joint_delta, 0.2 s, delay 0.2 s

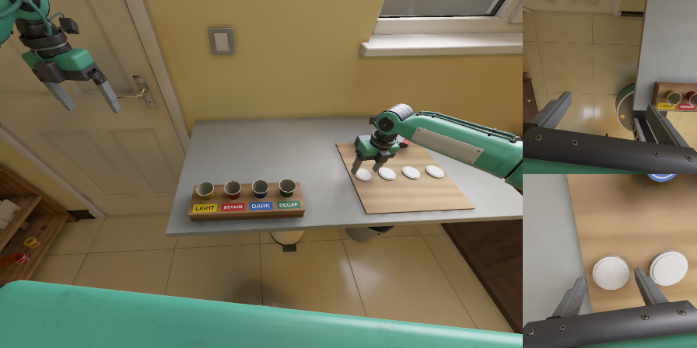R joints 81 48 -92 88 84 -81 26, 645 -316 42, 0 0 -100, 23 -97 0, 71. L joints 115 69 -97 97 -79 105 -151, 544 464 310, 0 0 -100, 0 -100 0, 110. Torso joints 654. Base. Camera 133 7 581, 65 6 -76, 9 -100 0

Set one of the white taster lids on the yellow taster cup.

R498499499499497502501500 B500500500
